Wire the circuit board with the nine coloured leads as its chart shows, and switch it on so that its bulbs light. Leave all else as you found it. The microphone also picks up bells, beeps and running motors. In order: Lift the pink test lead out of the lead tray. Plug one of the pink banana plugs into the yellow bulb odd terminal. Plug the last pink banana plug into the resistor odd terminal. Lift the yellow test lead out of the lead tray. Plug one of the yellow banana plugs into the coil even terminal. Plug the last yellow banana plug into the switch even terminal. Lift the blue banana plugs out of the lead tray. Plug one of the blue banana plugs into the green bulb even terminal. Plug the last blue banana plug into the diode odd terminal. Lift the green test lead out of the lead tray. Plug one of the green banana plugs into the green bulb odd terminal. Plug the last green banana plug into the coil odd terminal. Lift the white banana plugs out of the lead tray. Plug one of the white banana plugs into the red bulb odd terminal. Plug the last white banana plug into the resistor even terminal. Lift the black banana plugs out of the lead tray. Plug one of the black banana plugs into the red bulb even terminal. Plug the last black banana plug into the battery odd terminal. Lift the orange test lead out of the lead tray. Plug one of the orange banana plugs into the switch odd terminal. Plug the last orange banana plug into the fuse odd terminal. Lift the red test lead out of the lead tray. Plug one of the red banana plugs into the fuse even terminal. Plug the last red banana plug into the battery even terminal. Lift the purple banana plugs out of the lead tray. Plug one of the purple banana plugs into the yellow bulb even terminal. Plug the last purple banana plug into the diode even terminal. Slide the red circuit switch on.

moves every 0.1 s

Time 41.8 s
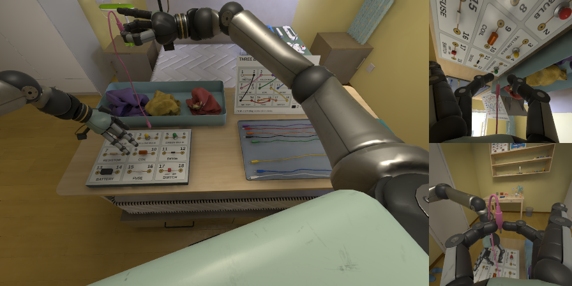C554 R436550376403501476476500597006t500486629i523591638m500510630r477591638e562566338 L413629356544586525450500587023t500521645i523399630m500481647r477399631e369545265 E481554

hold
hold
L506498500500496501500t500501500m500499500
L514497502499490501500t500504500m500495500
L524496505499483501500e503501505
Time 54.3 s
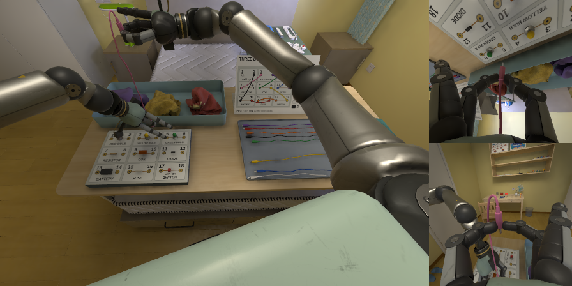C554 R436550376403500476476500597006t500486629i523591638m500510631r477591638e562565338 L435627367529587541419500558004t500513644i523408638m500492646r477404635e376547274 E481554

R501500499 L499499499r500507505
R504507501 L492501500500499499500i500502501r500507505
R507517503 L482504502r500507504
R511530507 L468507504499498498500i500502501r500507504
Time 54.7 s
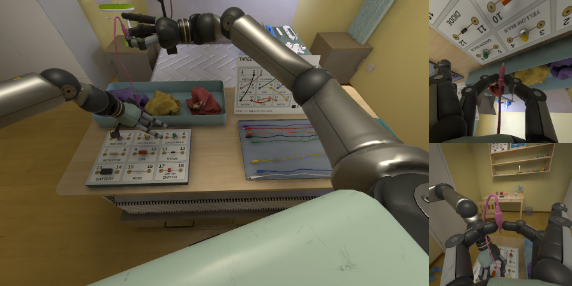C554 R438555377403500476476500597006t500486629i523591638m500510631r477591638e563567338 L429629368529587541418501557004t500513644i523411640m500492646r477412640e375548273 E481554

R514541510 L459510506498497497500i500504503r500506503
R516548512500500501500 L455512507498497497500i500505503r500506503
R518552513 L457515506498497497500i500503502r500506503
R519554514 L467522504499497498500i500500499r500505502
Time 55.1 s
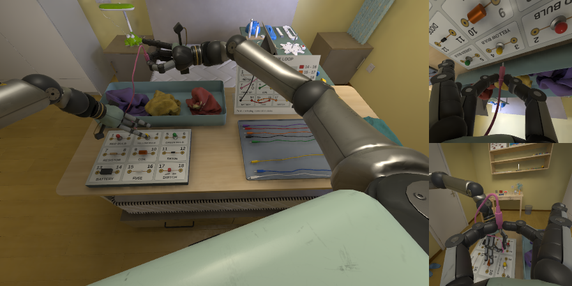C554 R445576383403500476476500597006t500486629i523591638m500510631r477591638e565574336 L411635371532586539416507553004t500513644i523415642m500492646r477419644e373551271 E481554

R519554513499500500500 L479528502i500500499r500504502e504511506
R518550512 L490530501500499500500i500501500e507512507
R516545511 L497526500i500505503e507514506
R512533508500500501500 L501518499i500506503e505514506
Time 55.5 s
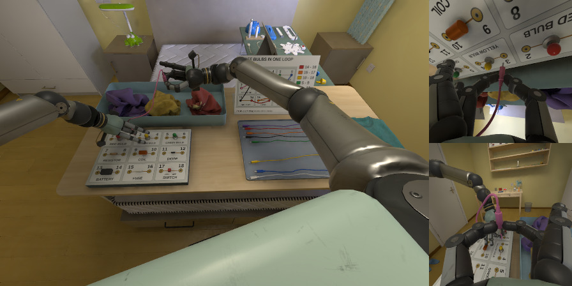C554 R453598389403499476476501597006t500486629i523591638m500510631r477591638e563579335 L407648372532586539415507552004t500513644i523417643m500492646r477422645e374557272 E481554

R508522504 L501509498e504507504
R505511501 L500504498e503505504
Le503502504
hold
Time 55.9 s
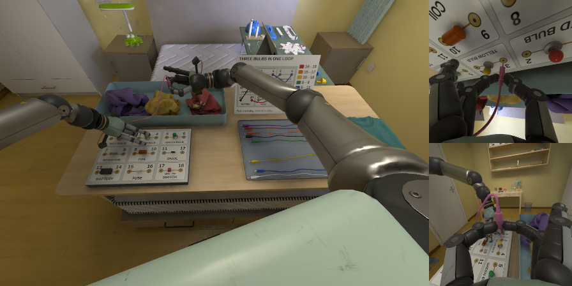C554 R454602390403499476476501597006t500486629i523591638m500510631r477591638e562580335 L407649372531586539415507552004t500513644i523421645m500492646r477423645e374558272 E481554

R500497499
hold
L501499499
hold
R500498498 L502498499
hold
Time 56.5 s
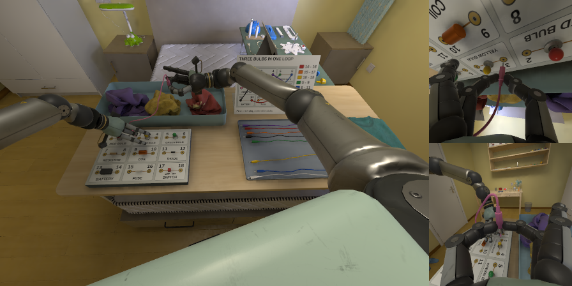C554 R454602390403499476476501597006t500486629i523591638m500510631r477591638e561579335 L407649372531586539415507552004t500513644i523421645m500492646r477423645e374558272 E481554

R500499498
hold
hold
L500503499
L500507500499500499500
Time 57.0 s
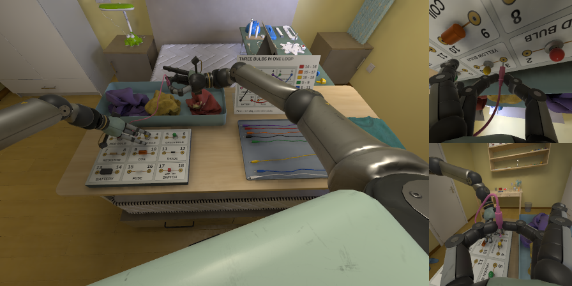C554 R454602390403499476476501597006t500486629i523591638m500510631r477591638e561579335 L407650372532586539415507552004t500513644i523421645m500492646r477423645e375558272 E481554

L501507501
L502505502
L502504502
L502504501
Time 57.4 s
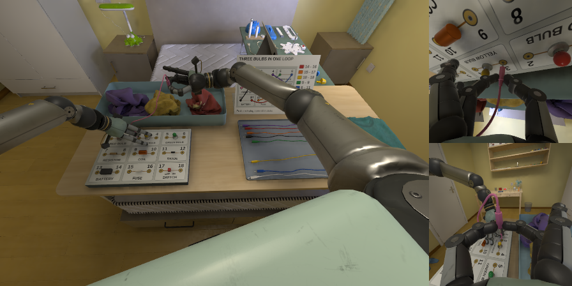C554 R454602390403499476476501597006t500486629i523591638m500510631r477591638e561579335 L408653373532586539415508552004t500513644i523421645m500492646r477423645e376560274 E481554

L501505500
L501505498
L500504498
L500503498500500500500
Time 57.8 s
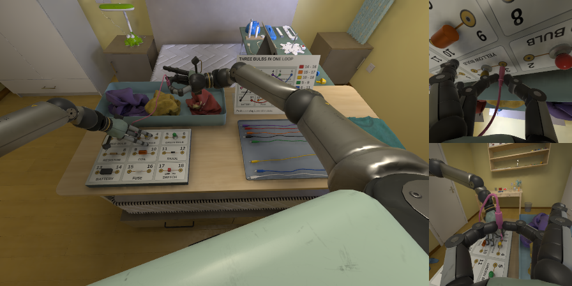C554 R454602390403499476476501597006t500486629i523591638m500510631r477591638e561579335 L407654374532586539415508552004t500513644i523421645m500492646r477423645e377561275 E481554

hold
hold
L500504498
L500507497
